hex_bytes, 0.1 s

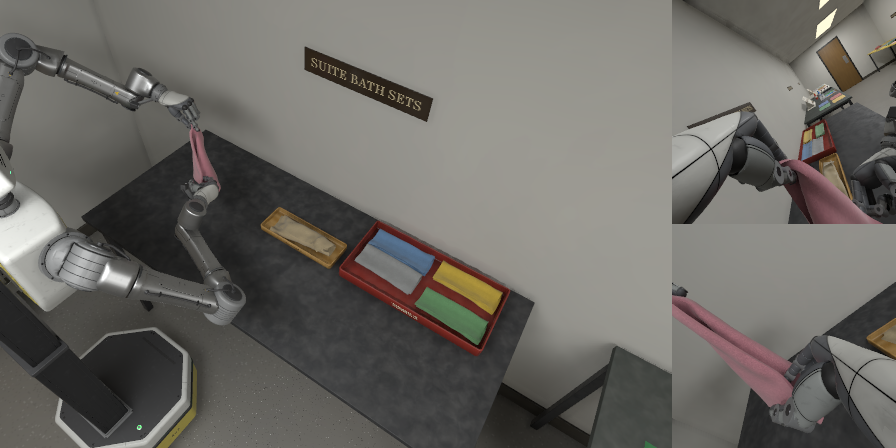R -452 1196 1185, -60 29 75, 80 14 59, 15, tips 15 29 135, 16 72 135, 7 47 81, -11 43 71. L -441 1005 1253, 46 87 -19, -82 50 28, 0, tips 17 -42 136, 18 -58 136, 7 -48 68, -11 -47 60. Base. Camera 1433, 4 77 64, 100 -6 0

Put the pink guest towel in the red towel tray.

800800800800800800E4E80F8478058027E480C800800800800800800800800800800800800FFF800800800800800800800800800800800800800800800
